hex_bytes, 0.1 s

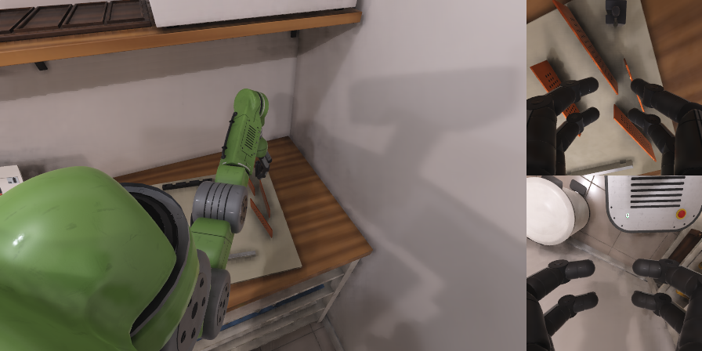R 237 831 -92, 0 100 0, -78 0 63, 34, tips 19 -25 130, 18 25 131, -18 25 131, -18 -25 130. L -34 602 602, 0 100 0, 98 0 -17, 32, tips 19 24 146, 18 -24 147, -18 -24 147, -18 24 146. Base. Head 39 46. Camera 1599, 0 72 70, 100 0 0

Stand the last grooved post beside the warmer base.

800800800800800800BBC8008008008008008008008008008008008008B27FF7FF800800800BE8800800800800800800800800800800800800800800800800800
